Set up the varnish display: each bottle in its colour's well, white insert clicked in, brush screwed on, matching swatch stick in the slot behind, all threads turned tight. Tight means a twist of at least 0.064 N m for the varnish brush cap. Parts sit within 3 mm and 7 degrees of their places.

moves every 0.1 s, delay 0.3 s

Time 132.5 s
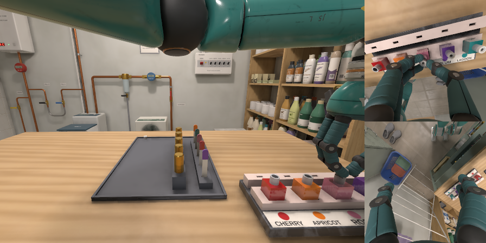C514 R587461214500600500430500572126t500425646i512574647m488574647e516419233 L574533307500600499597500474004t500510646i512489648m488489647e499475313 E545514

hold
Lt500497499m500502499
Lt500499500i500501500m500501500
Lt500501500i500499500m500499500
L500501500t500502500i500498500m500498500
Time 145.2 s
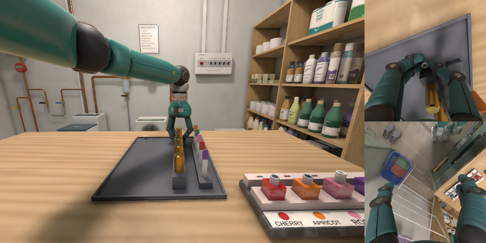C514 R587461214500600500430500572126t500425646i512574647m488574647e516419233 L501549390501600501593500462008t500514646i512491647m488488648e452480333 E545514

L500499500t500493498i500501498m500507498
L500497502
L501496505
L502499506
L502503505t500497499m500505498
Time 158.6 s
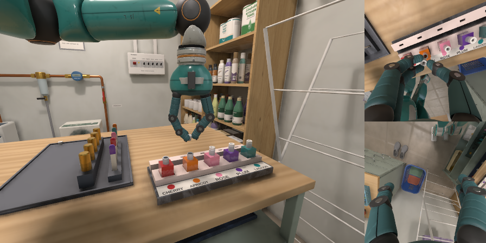C514 R589463215500600500430500571126t500425646i512574647m488574647e518421234 L508528331500600500600500496005t500511646i512488646m488491646e433469333 E545514

hold
L500507500499499500500
L499513500
L499510500m500503500
Li500503499
L500500499m500503499
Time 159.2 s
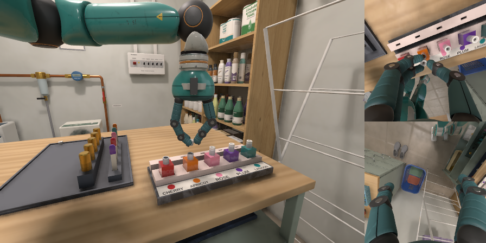C514 R589463215500600500430500571126t500425646i512574647m488574647e518421234 L508532331500600499600500497005t500511646i512488646m488491646e433471333 E545514

hold
L500501500
L500505500501500500500
L500508499501501500500
L500509499
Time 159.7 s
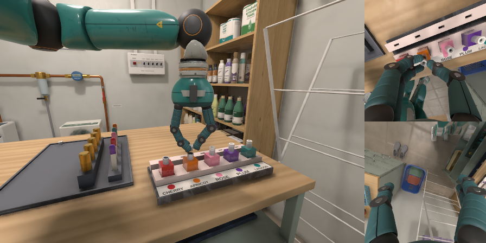C514 R589463215500600500430500571126t500425646i512574647m488574647e518421234 L508533331500600499600500497005t500511646i512488646m488491647e433471333 E545514

L500508500e501500500
Lt500496498
Lt500497499i500502500m500502500
hold
Lt500496498i500503499m500502499
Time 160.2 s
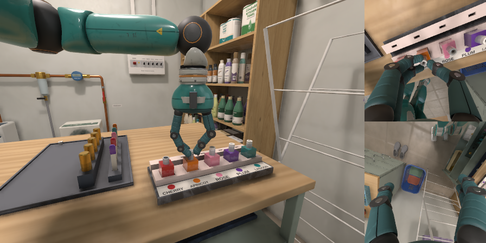C514 R589463215500600500430500571126t500425646i512574647m488574647e518421234 L508536331500600500600500496004t500511645i512488646m488491646e433472333 E545514

Lt500497499i500502499m500502499
Lt500499500i500501500m500501500
Lt500501500i500499500m500499500
Lt500502500i500497500m500498500
Lt500504500i500496500m500496500
L500501500i500496500m500496500
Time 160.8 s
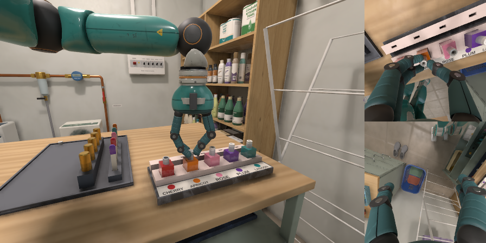C514 R589464215500600500430500571126t500425646i512574647m488574647e518421234 L508536331500600500600500496005t500512646i512488646m488491647e433472333 E545514

hold
L500500500i500499500m500496500
L500499500t500501500i500501500
L500495500m500498500
L499490500
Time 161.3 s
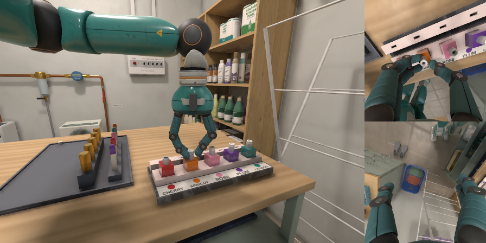C514 R589463215500600500430500571126t500425646i512574647m488574647e518421234 L508536331500600499600500496013t500516646i512484646m488487647e433472333 E545514

L496490501
L493493502
L495496502i500500501
hold
L500500500
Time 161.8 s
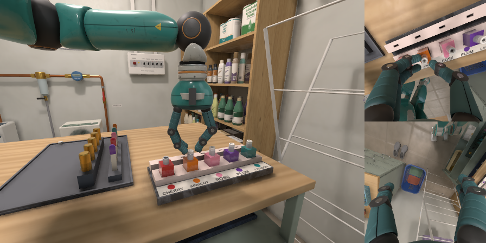C514 R589463215500600500430500571126t500425646i512574647m488574647e518421234 L507533331500600500600500496015t500516646i512485646m488484647e431470333 E545514

Lt500495500i500504500m500505500
Li500506500
Lt500495500m500505500
Lt500495500i500506500m500506500
Lt500495500i500506500m500506500
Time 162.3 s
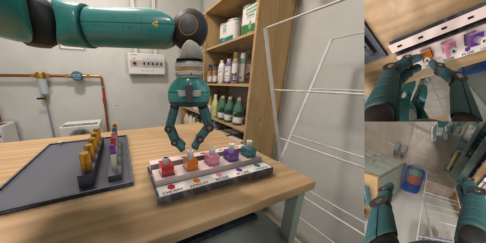C514 R589463215500600500430500571126t500425646i512574647m488574647e518421234 L506532331500600500600500496007t500512646i512488647m488488647e431470333 E545514

Lt500495500i500506500m500506500
L500501500t500498499i500503499m500502499
L500504500t500494498i500505498m500505498
L501508500t500491496i500507497m500507497
L502509500t500490496i500507497m500507497
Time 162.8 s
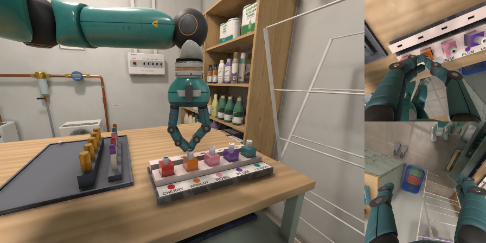C514 R589463215500600500430500571126t500425646i512574647m488574647e518421234 L506532331500600500600500496000t500507646i512495647m488494647e431470333 E545514

L500511500500500501500i500507497
L499511500
hold
Lt500495498
hold
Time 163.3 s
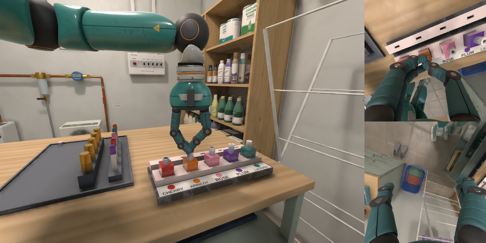C514 R589464215500600500430500571126t500425646i512574647m488574647e518421234 L507534332501600500600499496000t500502643i512496646m488496646e432471333 E545514

hold
L497503500t500496499
L497498500i500506498
L498498500t500501500i500502499m500501499
Lt500508501i500493500m500494500
Lt500513501i500488500m500489501
L500499500t500512501m500489501
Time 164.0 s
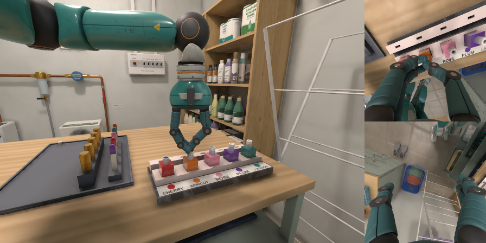C514 R589464216500600500430500571126t500425646i512574647m488574647e518421234 L507534332500600500600500496000t500503644i512496646m488496646e432471333 E545514

Lt500508501
hold
hold
L501501500
L503506500
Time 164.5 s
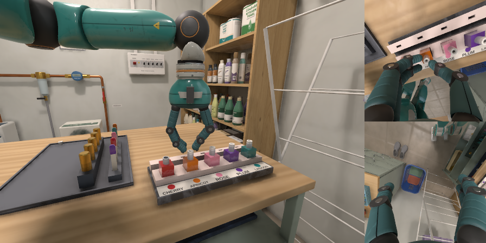C514 R589463215500600500430500571126t500425646i512574647m488574647e518421234 L507533331500600500600500496014t500517645i512485646m488485647e432471333 E545514

L505510500
L503508499
hold
hold
L500500500t500496500i500503500m500504500
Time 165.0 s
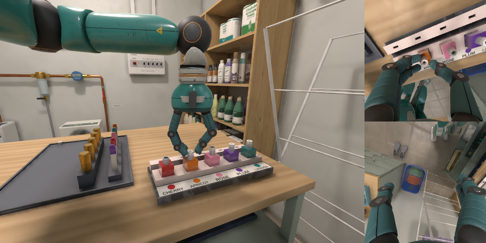C514 R589463215500600500430500571126t500425646i512574647m488574647e518421234 L508536331500600500600500496015t500517645i512485646m488484647e433472333 E545514

Lt500495500i500504500m500505500
Lt500495500m500505500
Lt500495500i500504500m500505500
Lt500499500i500505500m500505500
Lt500501500i500499500m500505500
Li500499500m500506500
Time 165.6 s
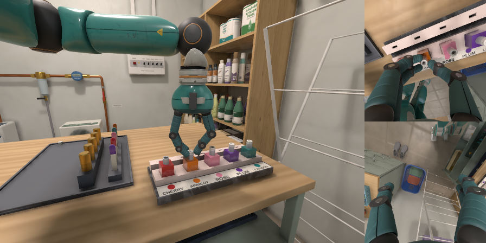C514 R589463215500600500430500571126t500425646i512574647m488574647e518421234 L508536331500600500600500496008t500513646i512487646m488489647e433472333 E545514

Lt500495498i500502499m500502499
Lt500491497i500506498m500504497
Lt500493498i500505499m500502498
Lm500504498
L500496500t500495498i500505498
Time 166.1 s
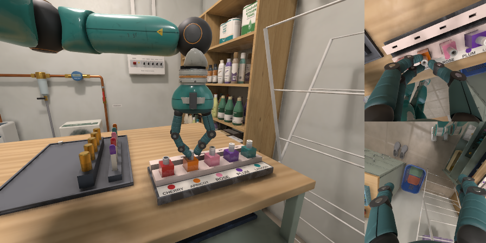C514 R589463215500600500430500571126t500425646i512574647m488574647e518421234 L508536331500600500600500496005t500513646i512488647m488492647e433472333 E545514

L500492499
L500493499
L500497500
hold
hold
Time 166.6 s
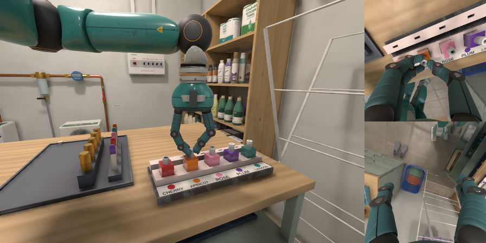C514 R589463215500600500430500571126t500425646i512574647m488574647e518421234 L508534331500600500600500496004t500511646i512489646m488492646e433471333 E545514

L500505500t500494497
L500509500t500495498i500504499m500503499
L500508500t500499500i500501500m500501500
Lt500501500i500499500m500499500
Lt500502500i500498500m500498500
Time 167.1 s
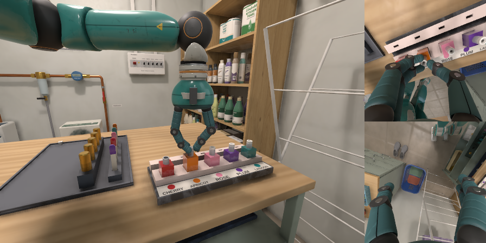C514 R589463215500600500430500571126t500425646i512574647m488574647e518421234 L508535331500600500600500496003t500511645i512489646m488492647e433472333 E545514

Lt500503500i500497500m500496500
Lt500504500i500496500m500495500
Lt500506500i500493500m500491500
Li500496500m500493500
hold
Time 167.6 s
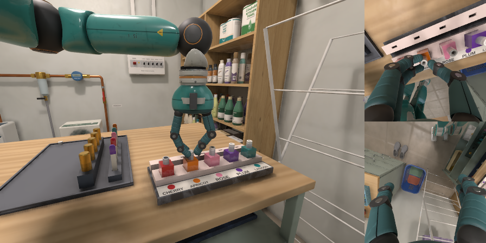C514 R589464215500600500430500571126t500425646i512574647m488574647e518421234 L508536331500600500600500496011t500515646i512486647m488488647e433472333 E545514

Lt500501500
hold
hold
L499488501
L495477503500499500500t500501500i500499500m500499500
L484473507500497500500
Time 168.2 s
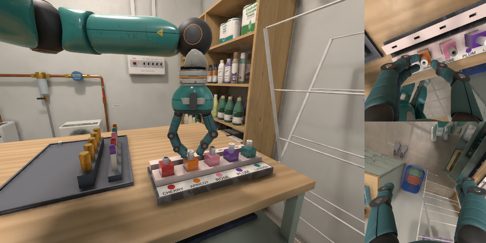C514 R589463215500600500430500571126t500425646i512574647m488574647e518421234 L508536331500600500600500496020t500519646i512482647m488482647e433472333 E545514

L471477513500495500500
L459485518500494500500
L452495521500493500500
L449499522500492500500
L449500522500492500500
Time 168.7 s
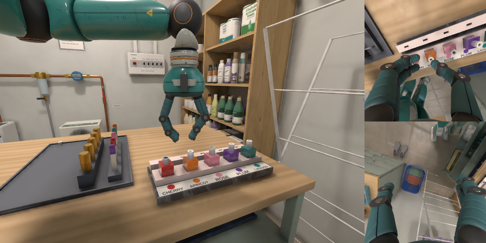C514 R589463215500600500430500571126t500425646i512574647m488574647e518421234 L497525336500600500600500502022t500520646i512481647m488481647e422465330 E545514

L449500522500492500500
L449499522500492500500
L450499522500492501500
L449500522500492501500
L449500522500492500500
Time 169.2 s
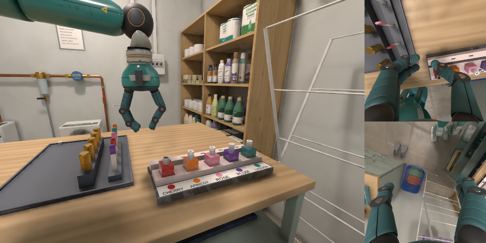C514 R589463215500600500430500571126t500425646i512574647m488574647e518421234 L472525347501600500599499516022t500520646i512481647m488481647e402454318 E545514

L450499522500492500500
L449500522500492500500
L450500522500492500500
L449500522500492501500
L449499522500492501500
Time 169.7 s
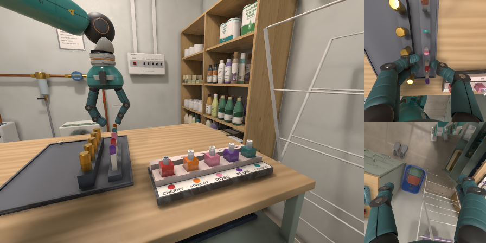C514 R589463215500600500430500571126t500425646i512574647m488574647e518421234 L446525359501600499595500530022t500520646i512481647m488481647e393445308 E545514

L450500522500492500500
L449500522500492500500
L450500521500492501500
L451502521500492501500
L456507519500493500500
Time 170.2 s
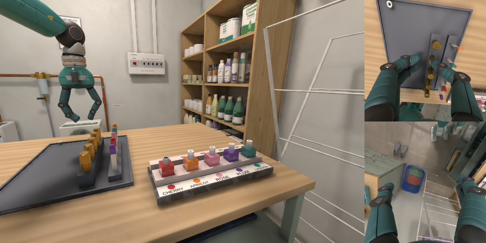C514 R589463215500600500430500571126t500425646i512574647m488574647e518421234 L416525372501600499589499546022t500520646i512481647m488481647e392443306 E545514

L461514517500494500500
L469520513501495501500
L478524509501497501500
L485525506500498501500
L491525504
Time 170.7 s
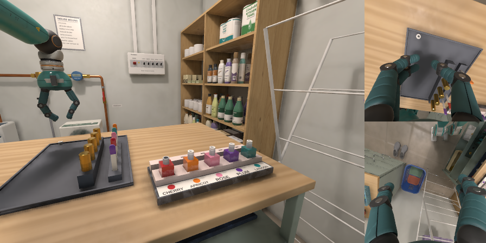C514 R589464215500600500430500571126t500425646i512574647m488574647e518421234 L395529382502600498583499556022t500520646i512481647m488481647e394451311 E545514

L495524503
L497521501
L499519500501499500500
L500516500
L500509500
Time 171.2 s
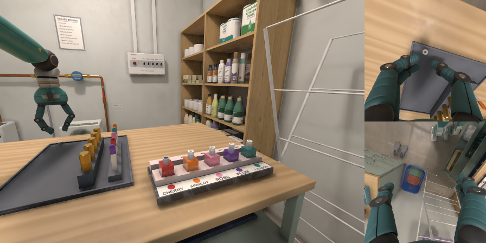C514 R589463215500600500430500571126t500425646i512574647m488574647e518421234 L389543384501600499581500558022t500520646i512481647m488481647e396458315 E545514

hold
hold
hold
L501504501
L501509501499501501500
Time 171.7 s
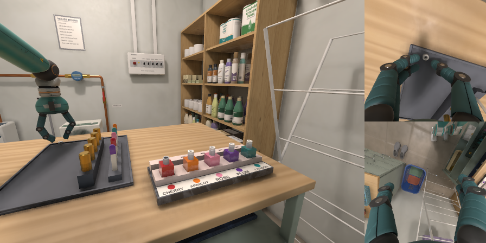C514 R589463215500600500430500571126t500425646i512574647m488574647e518421234 L389547384501600499581500559022t500520646i512481647m488481647e396460316 E545514

L501511501
L500509501500500500500
L499506500
hold
hold
Lt500495500i500505500m500505500
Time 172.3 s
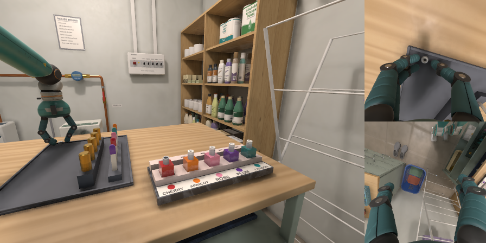C514 R589464215500600500430500571126t500425646i512574647m488574647e518421234 L389552385501600499581500558022t500520646i512481647m488481647e397463317 E545514

Lt500494500i500506500
Lt500494500m500506500
Lt500494500i500506500m500506500
Lt500494500i500506500m500506500
Lt500499500i500501500m500506500
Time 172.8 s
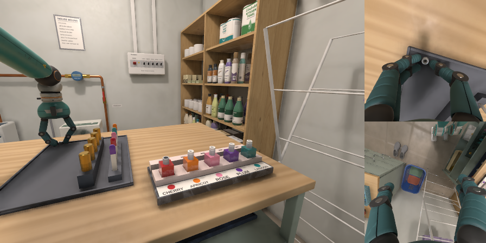C514 R589463215500600500430500571126t500425646i512574647m488574647e518421234 L389552385501600499581500558013t500515646i512486647m488485647e397463317 E545514

Lm500506500
Lm500506500
Lt500494498i500506498m500502499
Lt500492497i500507498m500501498
L501500500
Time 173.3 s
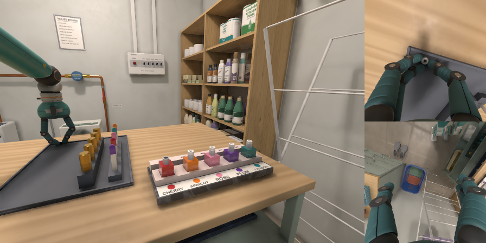C514 R589464215500600500430500571126t500425646i512574647m488574647e518421234 L389552385501600499581500558007t500514646i512486648m488493647e397463317 E545514

L502498497t500494498i500507498
L502496495t500497499i500506498m500499500
L502498495
L502502496t500498499i500505498
L501503497t500499500i500502500
